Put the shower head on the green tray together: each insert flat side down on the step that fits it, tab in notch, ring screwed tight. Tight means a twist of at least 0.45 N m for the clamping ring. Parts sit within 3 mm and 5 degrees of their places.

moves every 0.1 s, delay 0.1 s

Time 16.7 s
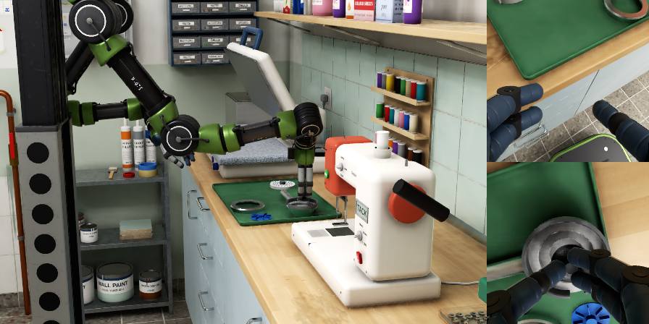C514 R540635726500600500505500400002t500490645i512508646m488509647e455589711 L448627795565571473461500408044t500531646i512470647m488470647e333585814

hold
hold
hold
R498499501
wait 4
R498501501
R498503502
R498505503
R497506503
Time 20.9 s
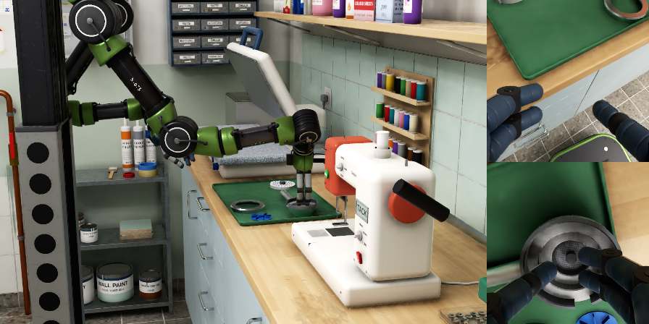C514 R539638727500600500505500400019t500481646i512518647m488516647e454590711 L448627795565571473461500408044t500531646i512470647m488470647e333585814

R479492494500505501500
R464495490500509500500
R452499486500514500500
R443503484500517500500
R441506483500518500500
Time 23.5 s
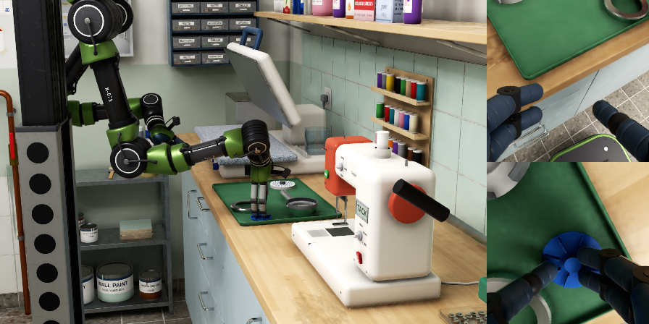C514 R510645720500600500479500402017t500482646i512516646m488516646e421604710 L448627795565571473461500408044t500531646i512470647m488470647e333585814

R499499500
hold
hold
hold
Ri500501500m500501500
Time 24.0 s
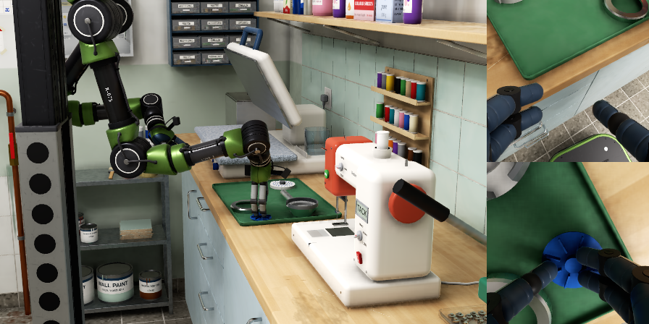C514 R510645720500600500479500402017t500482646i512516647m488516647e421604710 L448627795565571473461500408044t500531646i512470647m488470647e333585814

hold
Rt500505500i500495500m500495500
Ri500495500m500495500
R500500500t500505500i500495500m500495500
Rt500505500i500495500m500495500
Rt500505500i500495500m500495500
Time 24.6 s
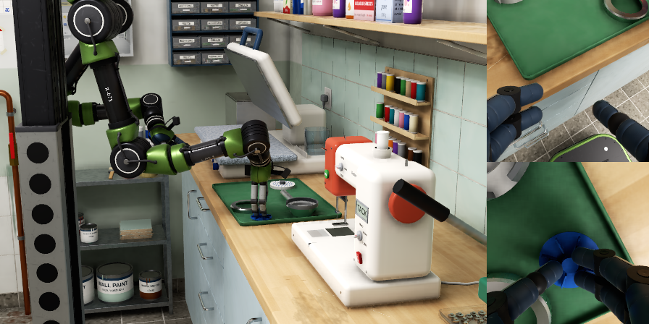C514 R510645720500600500478500402007t500488646i512511647m488511647e421604710 L448627795565571473461500408044t500531646i512470647m488470647e333585814

Rt500506500i500495500m500495500
Rt500507499i500496499m500494499
Rt500505498m500497499
Rt500508496i500494497m500494497
Rt500511494i500491496m500492496
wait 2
R499498501
R499494501
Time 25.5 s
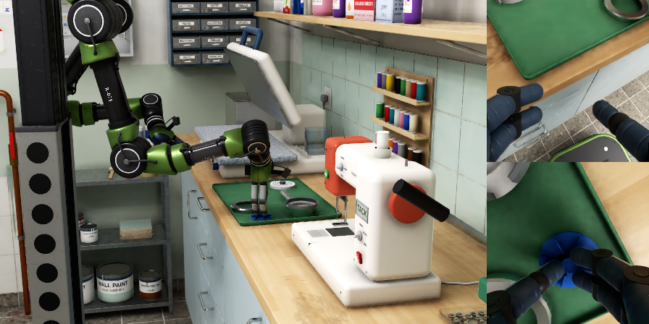C514 R510645719500600500478500402005t500488646i512511647m488510647e421604710 L448627795565571473461500408044t500531646i512470647m488470647e333585814

R500488501
R502480501
R509474502
R519470505
R532472508
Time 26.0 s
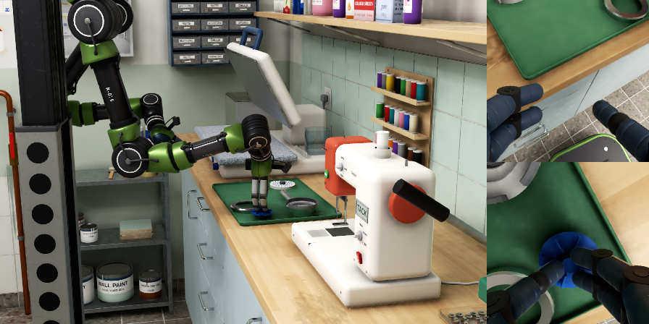C514 R511639720500600500478500402005t500488646i512511647m488511647e425603710 L448627795565571473461500408044t500531646i512470647m488470647e333585814

R545477512
R554484515
R559491516
R554497515
R542501512
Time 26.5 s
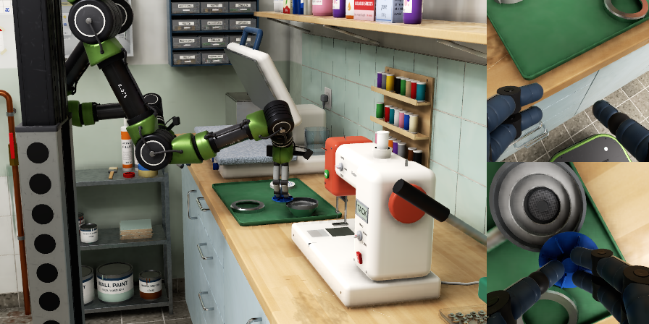C514 R527632724500600500478500402005t500488646i512511647m488511647e440597711 L448627795565571473461500408044t500531646i512470647m488470647e333585814

R527503508
R515503504
R506502502
R502502501
hold
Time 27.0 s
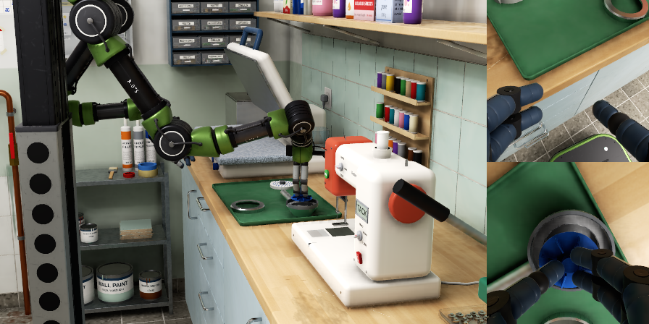C514 R539633728500600500478500402005t500488646i512511647m488511647e450592712 L448627795565571473461500408044t500531646i512470647m488470647e333585814

hold
hold
R499500500499500500500
hold
hold
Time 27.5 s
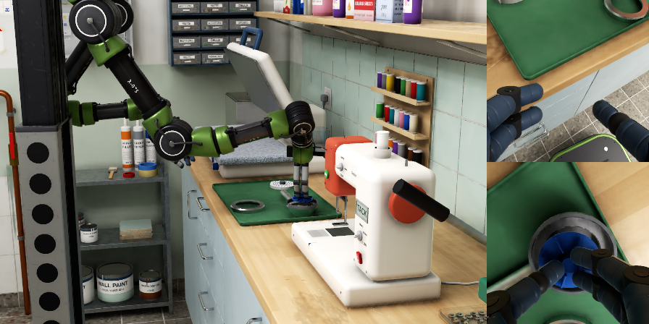C514 R539634728500600500478500402005t500488646i512511647m488511647e450592712 L448627795565571473461500408044t500531646i512470647m488470647e333585814

R499499500
R499500499
R499502498
R499504497501500500500
R499506497
R499506498
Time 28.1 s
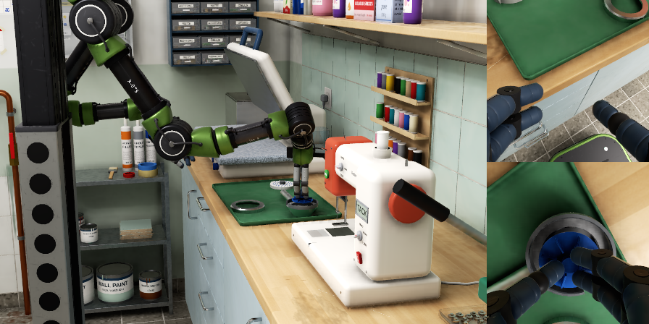C514 R539635727500600500478500402005t500488646i512511647m488511647e450592712 L448627795565571473461500408044t500531646i512470647m488470647e333585814

R499507499
R499507500
R499507500
R499507500
R499507500
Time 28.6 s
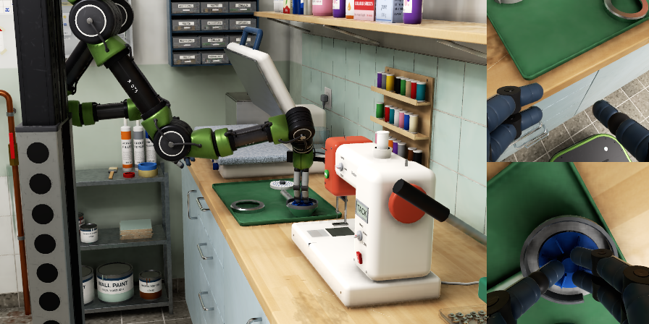C514 R539638727500600500478500402005t500488646i512511647m488511647e450592711 L448627795565571473461500408044t500531646i512470647m488470647e333585814

R499507500
R499508500
R499508500
hold
R499499500
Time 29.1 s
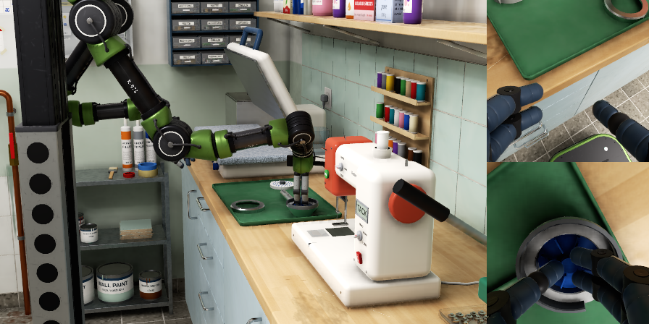C514 R539640727500600500479500402005t500488646i512511647m488510647e450592711 L448627795565571473461500408044t500531646i512470647m488470647e333585814

hold
hold
hold
hold
hold
Rm500492497
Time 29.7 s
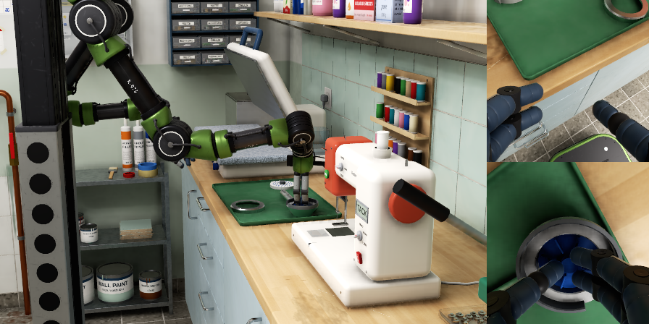C514 R539640727500600500479500402005t500488646i512511647m488510647e450592711 L448627795565571473461500408044t500531646i512470647m488470647e333585814

R499499500t500509496i500493497m500493497
R499498500t500503497i500498498m500499498
R499496500t500497499i500504499m500504499
R499494500t500495500i500505500m500506500
R499490500i500506500
R499487500i500503500
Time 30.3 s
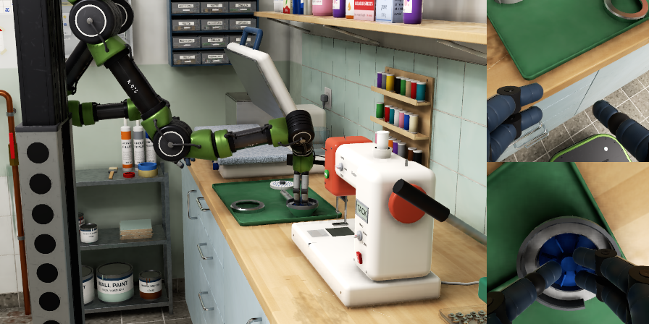C514 R539639727500600500478500402012t500485645i512514646m488514646e450592711 L448627795565571473461500408044t500531646i512470647m488470647e333585814

R499484500m500501500
R499483500
R499484500
R499486500
R499490500
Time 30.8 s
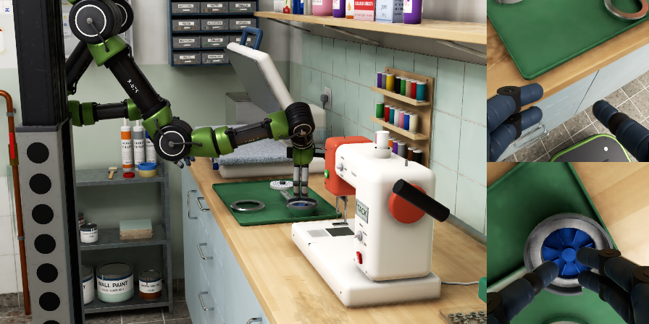C514 R539633727500600500478500402016t500483646i512516646m488516647e450592711 L448627795565571473461500408044t500531646i512470647m488470647e333585814

hold
hold
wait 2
Rt500497501i500503501m500503501
Rt500483504i500517504m500517504
Rt500466505i500533505m500535505
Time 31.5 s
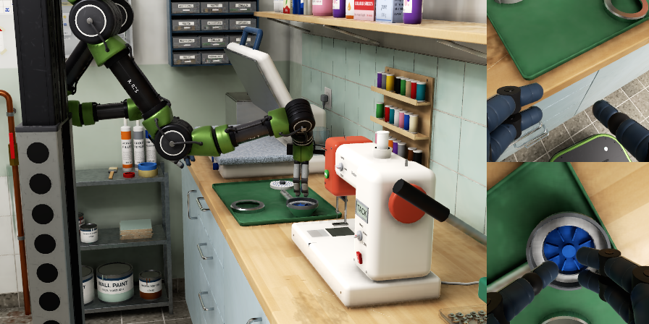C514 R539632727500600500479500402017t500482646i512516646m488516647e450592711 L448627795565571473461500408044t500531646i512470647m488470647e333585814

Rt500454501i500548501m500549500
Rt500459496i500538497m500539497
Rt500474494i500527494m500526494
Ri500513496m500512496
Rt500495498
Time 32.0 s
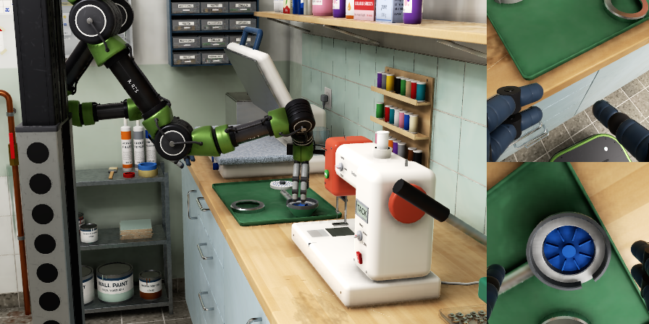C514 R539632727500600500478500402125t500428646i512570648m488570648e451592711 L448627795565571473461500408044t500531646i512470647m488470647e333585814

hold
R499499501t500509500i500491500m500491500
R499498501t500513500i500488500m500488500
R499497503500501500500t500512500i500489500m500488500
R499496504t500511500i500490500m500489500
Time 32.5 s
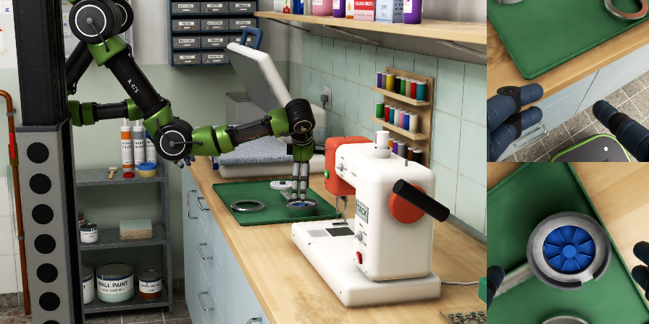C514 R539632727500600500478500402111t500435646i512563647m488563647e451592711 L448627795565571473461500408044t500531646i512470647m488470647e333585814

R497497515500502500500t500512500i500489500m500489500
R494498533500505500500t500511500i500489500m500489500
R492500549500508500500t500511500i500489500m500489500
R490503560500511500500t500511495i500489496m500489495
R490505565500513500500t500511491i500489492m500488491
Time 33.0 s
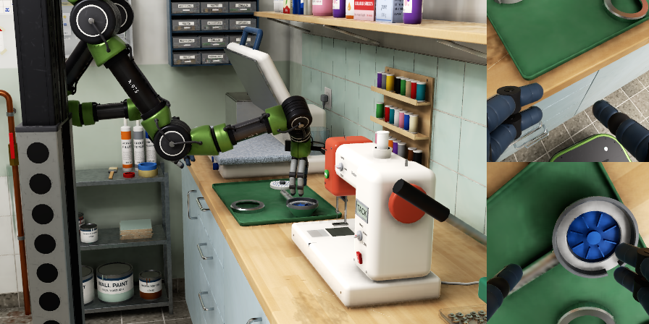C514 R538631737500600500473500404079t500452646i512548647m488547647e449593714 L448627795565571473461500408044t500531646i512470647m488470647e333585814

R489506567500515500500t500513485i500487486m500487485
R489507568500516500500t500512488i500488487m500489488
R489509567500517500500t500511493i500489492m500490493
R489510567500517499500t500510497i500490496m500490497
R490510567500517499500t500510499i500490499m500489499
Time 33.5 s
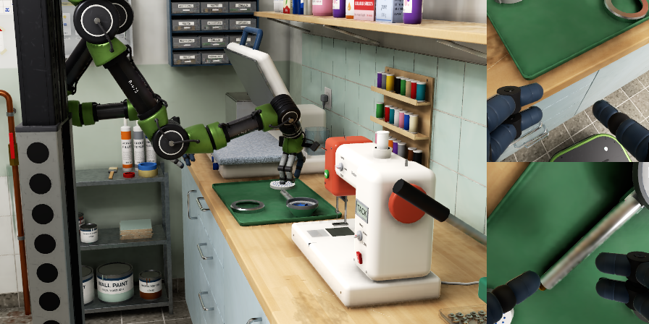C514 R534635765499600499451499413037t500472630i512527631m488527631e444594726 L448627795565571473461500408044t500531646i512470647m488470647e333585814

R490510567501516499500t500506500i500495500m500495500
R490510567501514499500t500505500i500495500m500495500
R490512566501512499500t500502499i500499500m500499500
R490514564500510499500t500504498i500497499m500497499
R491513553500507499500t500501500i500499500m500499500
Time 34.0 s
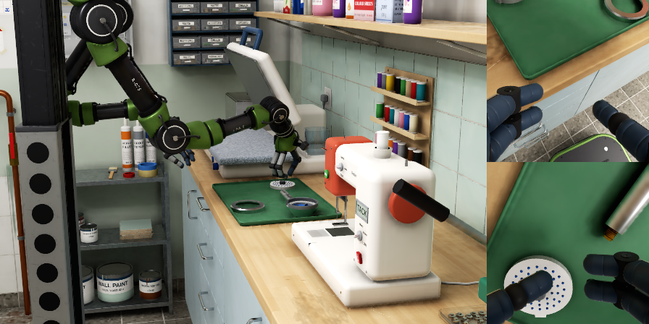C514 R530640791499600500436499423023t500480629i512520631m488520630e444592736 L448627795565571473461500408044t500531646i512470647m488470647e333585814

R493511536t500502499i500498499m500498499
R496507520501502500500t500500501i500499500m500499500
R498505508t500501500i500499500
R499502503t500503499i500497500m500498500
Rt500500501i500499501m500500501
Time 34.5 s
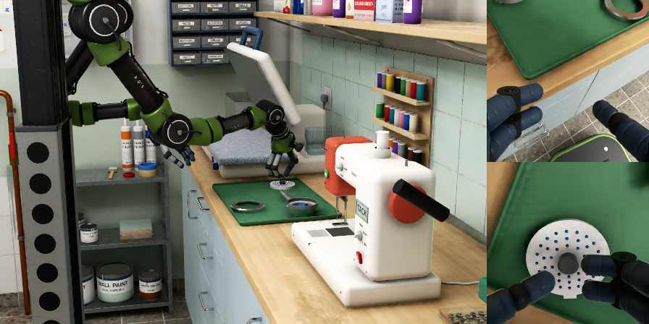C514 R528643801499600500433499426019t500482629i512518630m488518630e444590741 L448627795565571473461500408044t500531646i512470647m488470647e333585814

Rt500499501
Ri500501500
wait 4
R499499498
hold
hold
hold
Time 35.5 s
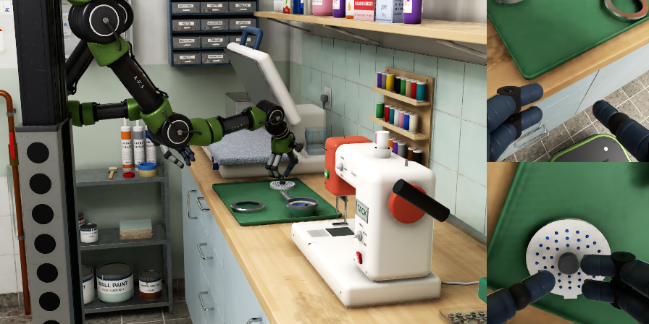C514 R528643801499600500433500426019t500481630i512518630m488518631e444590740 L448627795565571473461500408044t500531646i512470647m488470647e333585814

R499500499
R500502499500500499500
R500504500
R500506500
R500506500
R500506500
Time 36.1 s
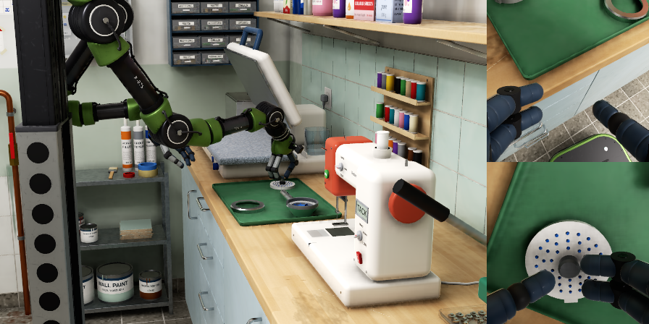C514 R528644801500600500433500426019t500481630i512518630m488518631e444590740 L448627795565571473461500408044t500531646i512470647m488470647e333585814

R499506500
R499506499
R499506499
R499506499
R499506499
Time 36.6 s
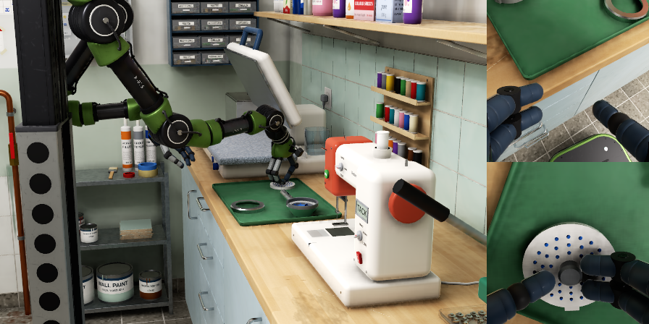C514 R529647801500600500433500426019t500481630i512518630m488518631e444590741 L448627795565571473461500408044t500531646i512470647m488470647e333585814

hold
R499503499
R499499499
hold
Rt500499501
hold
Rt500499500
hold
Rt500505500i500495500m500495500
Rt500505500
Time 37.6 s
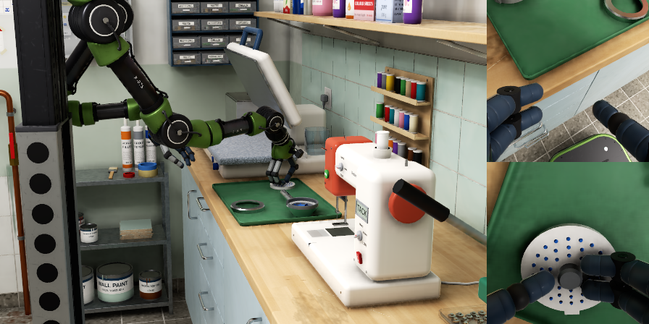C514 R529648801500600500433500426018t500482629i512517630m488517631e444590740 L448627795565571473461500408044t500531646i512470647m488470647e333585814

Rt500505500i500495500m500495500
Rt500499500i500495500m500499499
Rt500499500i500495500
Rt500502499i500500499m500498499
Rt500505498i500499499m500497499
Ri500500499
R499498500
R499496500i500499499
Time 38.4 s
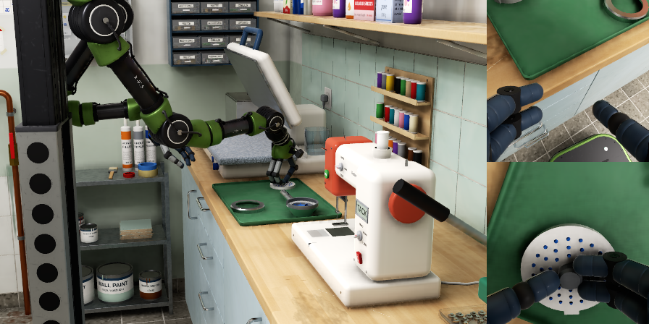C514 R529648801500600500433500426012t500485629i512513631m488515631e444590741 L448628795565571473461500408044t500531646i512470647m488470647e333585814

R499494499
R499492499
R499491494500499499500i500498499
R501488486500496499500m500496498
R502486472500491500500
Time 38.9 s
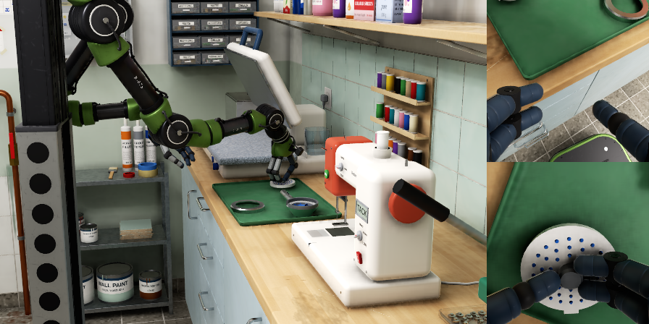C514 R529645800501600500434500425011t500485629i512513631m488515631e444591740 L448627795565571473461500408044t500531646i512470647m488470647e333585814

R505484456500485500500
R506484445500480500500
R507485441500477500500
R506487442500475500500
R506488445500475500500t500504498i500497498m500495498
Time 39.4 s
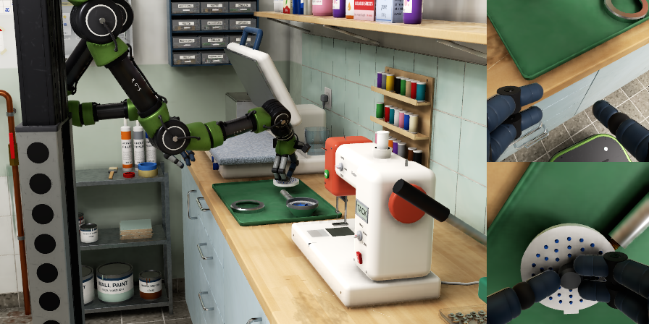C514 R531640780501600500454500411011t500485629i512513631m488515631e444593731 L448627795565571473461500408044t500531646i512470647m488470647e333585814

R505489448500475500500
R505490449500475500500
R505490449500474501500
R506491448500474501500
R506491447500474501500
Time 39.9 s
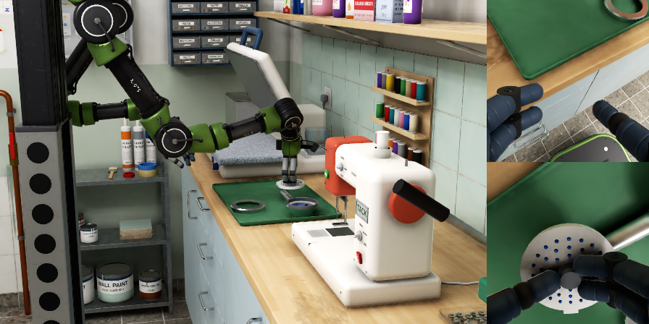C514 R534636761501600500487500401011t500486629i512513630m488515631e448592723 L448627795565571473461500408044t500531646i512470647m488470647e333585814

R506492445500474500500
R506492442500475500500
R507494437499476500500
R506497438499479500500
R506502446500484500500
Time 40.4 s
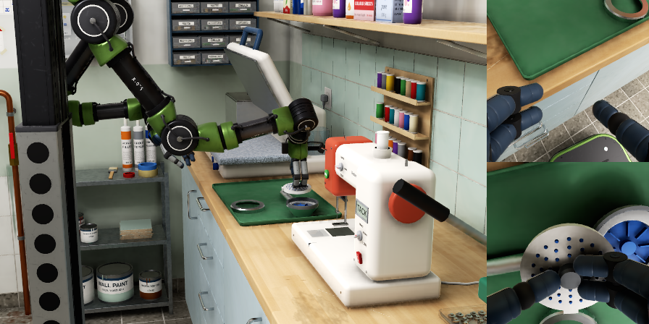C514 R537634738501600500520500402011t500486629i512513630m488515631e455589715 L448627795565571473461500408044t500531646i512470647m488470647e333585814

R503506460500490501500
R502506475
R500505488
R500504495
hold
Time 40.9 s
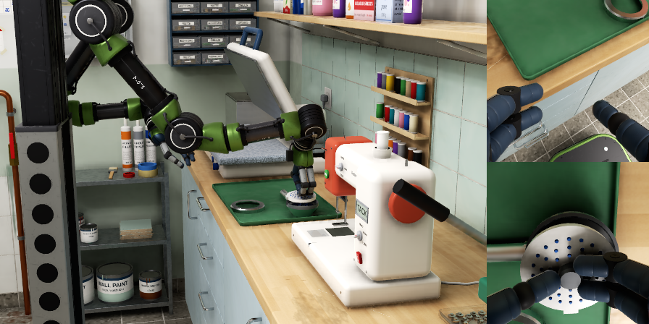C514 R539636727500600501529501404011t500486629i512513630m488515631e457587711 L448627795565571473461500408044t500531646i512470647m488470647e333585814

hold
R499500500
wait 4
R499499501
hold
hold
R499500501498499502500
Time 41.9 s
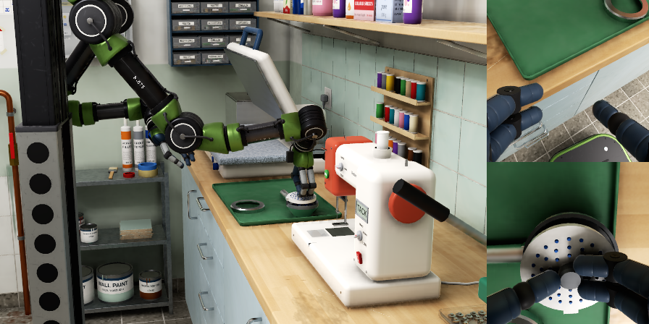C514 R539637727500600500529500404011t500486629i512513630m488515631e458587712 L448627795565571473461500408044t500531646i512470647m488470647e333585814

R500501501493498506500
R500502501491497509500
R501502501492498508500
R500503500495499506500
R501504500
